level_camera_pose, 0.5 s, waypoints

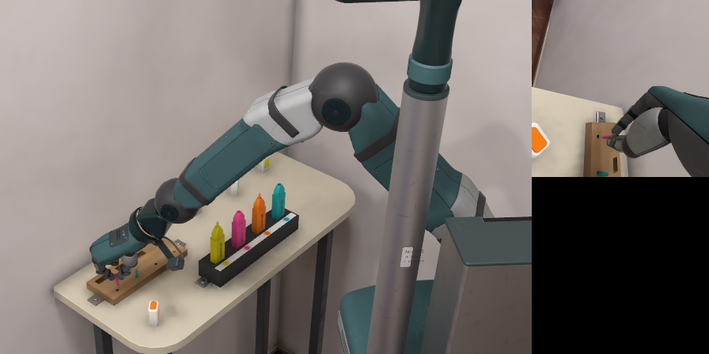R -239 1028 1192, -5 94 35, -99 0 -14, 0, tips 15 39 124, 16 55 125, 6 44 69. Base. Camera 1083, 2 56 83, 100 -3 0
R440757548495594535401500486000t500500500i500500500m500500500 B500500500

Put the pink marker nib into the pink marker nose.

R445746551495594534401499489000t500502499i500498499
